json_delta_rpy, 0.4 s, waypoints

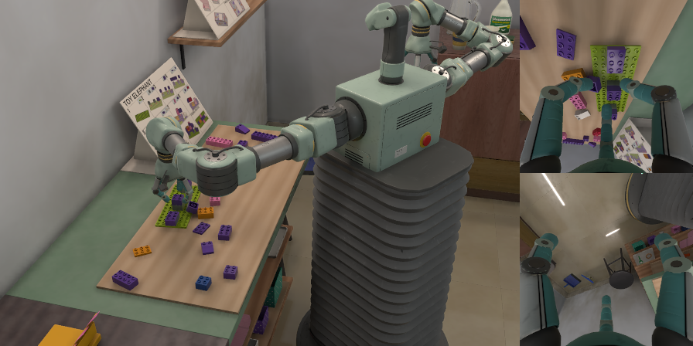R 261 -428 239, 0 0 -100, 37 93 0, 142, tips 0 -82 147, 71 41 147, -71 41 147. L 347 528 99, 14 -14 -98, 29 95 -10, 47, tips 0 31 146, 27 -15 147, -28 -15 146. Base. Camera -963 1225 1056, 68 -52 -52, -62 -78 -3

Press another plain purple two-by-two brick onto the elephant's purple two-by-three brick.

{"right": {"position": {"x": 0.1, "y": -0.5, "z": -0.2}, "rotation": {"roll": 0.4, "pitch": -0.1, "yaw": 0.6}}, "left": {"position": {"x": -8.5, "y": -27.9, "z": -6.2}, "rotation": {"roll": -5.4, "pitch": -9.4, "yaw": 35.4}, "thumb": {"thumb_x": 0.0, "thumb_y": 0.1, "thumb_z": 0.0}, "index": {"index_x": 0.2, "index_y": 0.0, "index_z": -0.1}, "middle": {"middle_x": -0.2, "middle_y": 0.0, "middle_z": -0.1}}, "base": {"forward": 0.1, "left": 0.1, "turn_left": 0.0}}
